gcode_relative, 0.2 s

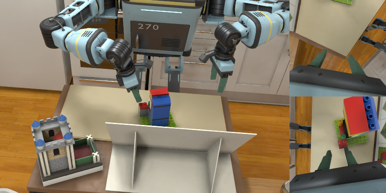R 505 -70 101, -9 32 -94, 96 27 0, 41. L 444 230 139, 1 1 -100, -97 -25 -1, 70. Base. Camera 1503 -28 956, -76 -1 -65, -6 100 5

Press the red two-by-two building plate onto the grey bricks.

T1 G91 G1 X-20.7 Y-41.0 Z14.0 A-6.6 B-2.0 C0.1 S40.5
